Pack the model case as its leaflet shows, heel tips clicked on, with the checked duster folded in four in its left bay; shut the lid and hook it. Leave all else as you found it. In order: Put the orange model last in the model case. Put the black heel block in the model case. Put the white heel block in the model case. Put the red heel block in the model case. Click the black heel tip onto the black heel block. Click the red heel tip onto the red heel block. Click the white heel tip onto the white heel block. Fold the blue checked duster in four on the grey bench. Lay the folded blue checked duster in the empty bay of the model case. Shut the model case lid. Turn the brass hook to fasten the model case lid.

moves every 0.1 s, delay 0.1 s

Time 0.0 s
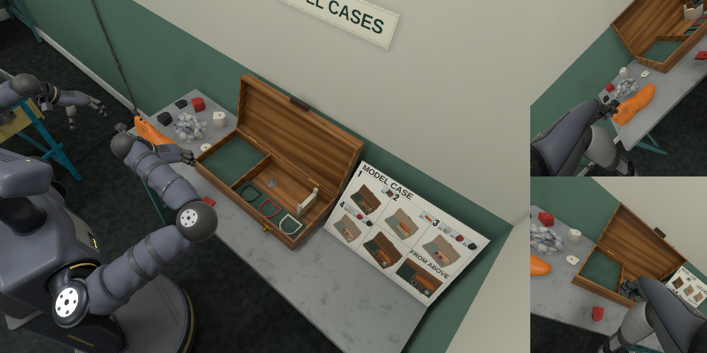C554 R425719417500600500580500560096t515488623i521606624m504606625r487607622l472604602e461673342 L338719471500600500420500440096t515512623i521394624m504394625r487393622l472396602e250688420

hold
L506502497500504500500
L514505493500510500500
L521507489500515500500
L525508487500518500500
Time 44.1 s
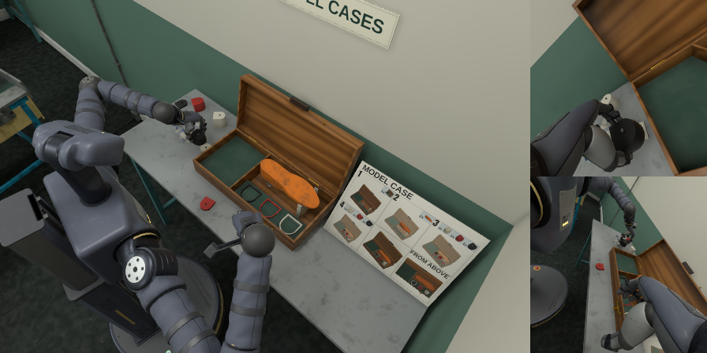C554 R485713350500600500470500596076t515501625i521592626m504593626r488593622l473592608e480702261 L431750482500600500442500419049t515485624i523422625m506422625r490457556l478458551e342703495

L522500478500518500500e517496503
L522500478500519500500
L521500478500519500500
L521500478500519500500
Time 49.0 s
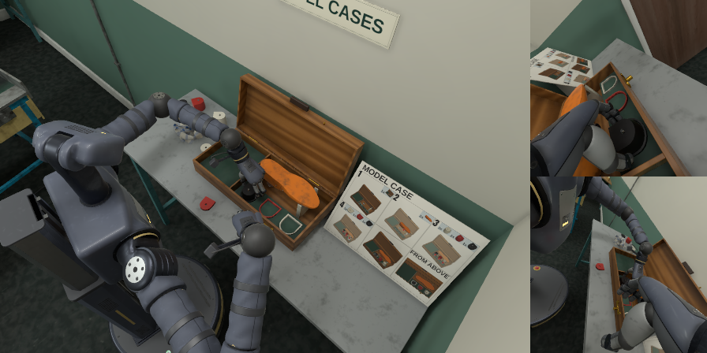C554 R485713350500600500470500596076t515501625i521592626m504593626r488593622l473592608e480703261 L487765426500600500426500567059t515491624i523417625m506417626r490459560l478460555e403713485

Lt500499500
L499497501t500501500i500498500m500498500l500500502
L498484504500498499500r500499502l501501502
L496470509500494499500
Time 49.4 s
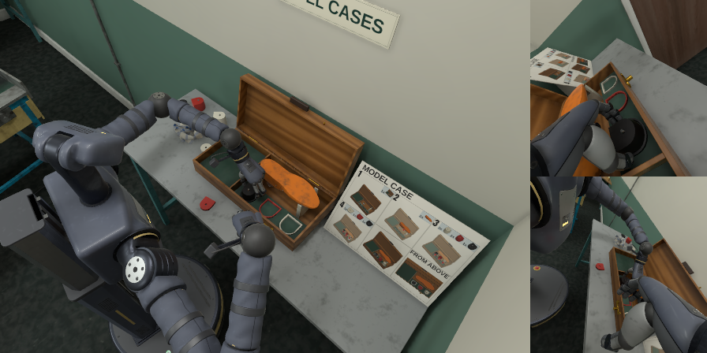C554 R485713350500600500470500596076t515501625i521592626m504593626r488593622l473592608e481703261 L487765427500600501426500567059t515490624i523417625m506416626r490461564l478460558e403713485

L493471517500489499500
L490482524500484499500e477484513
L489491528501482499500
L488497529501482499500
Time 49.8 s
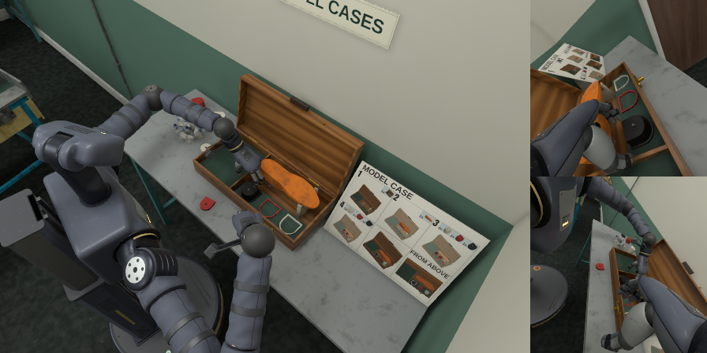C554 R485713350500600500470500596076t515501625i521592626m504593626r488593622l473592608e481703261 L484755433502600501416501555061t515491624i523415625m506415625r490460566l479461559e397707489

L488499528501482498500
L488500527501482498500
L489500527501482499500
L489501528501482499500
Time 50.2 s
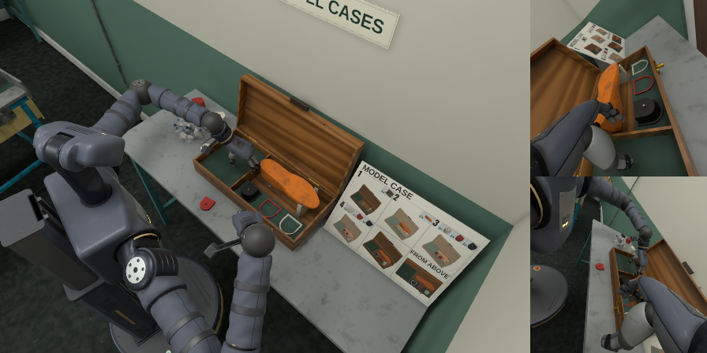C554 R485713350500600500470500596076t515501625i521592626m504593626r488593622l473592608e481703261 L479754445504600503405503530061t515491624i523415625m506415625r490460566l479461559e386705494

L489500528501482498500
L489500527500482498500
L489500527500482499500e483496504
L489500528501481499500e485496504
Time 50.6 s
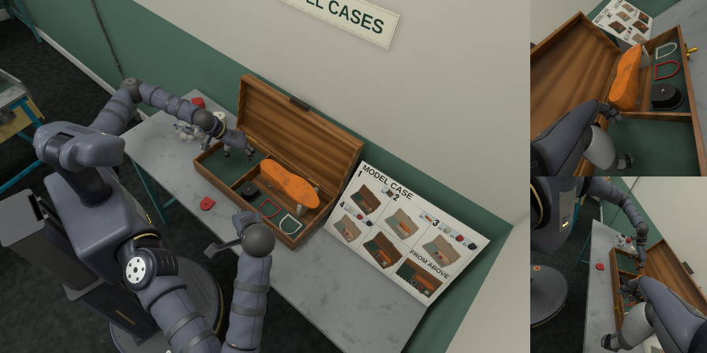C554 R485713350500600500470500596076t515501625i521592626m504593626r488593622l473592608e481703261 L475754457506600504400505504061t515491624i523415625m506415625r490460566l479461559e377706496

L489500528501481499500
L488501527501482499500
L488500527501482498500
L489500527501482498500
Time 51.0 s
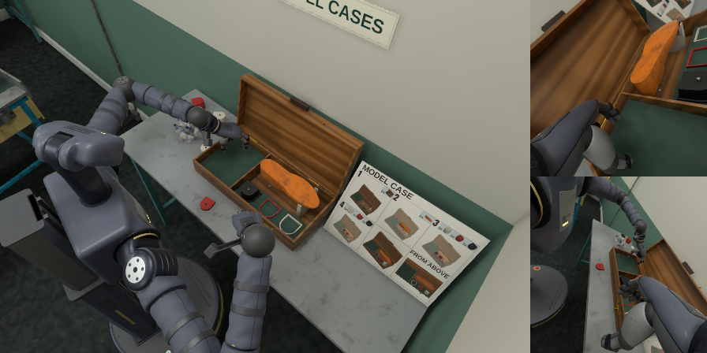C554 R485713350500600500470500596076t515501625i521592626m504593626r488593622l473592608e481703261 L470754470506600507403507476061t515491624i523415625m506415625r490460566l479461559e371705497

L489500528501482499500
L489500528501482499500
L489500527501482499500
L489500527501482499500
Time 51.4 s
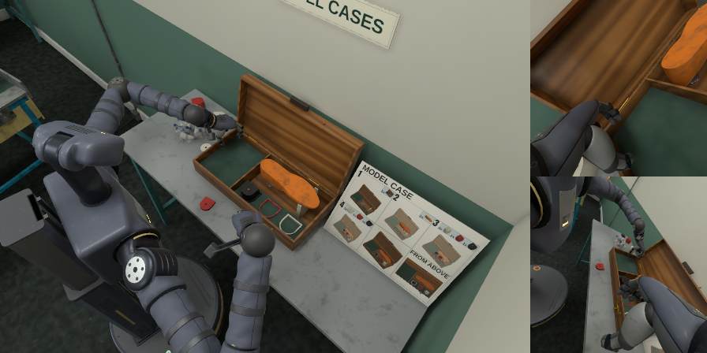C554 R485713350500600500470500596076t515501625i521592626m504593626r488593622l473592608e481703261 L465754482506599510413510451061t515491624i523415625m506415625r490460566l479461559e366706497

L489500528501482499500e496497500
L489500528501482498500
L489500527501482498500
L489500527501482499500
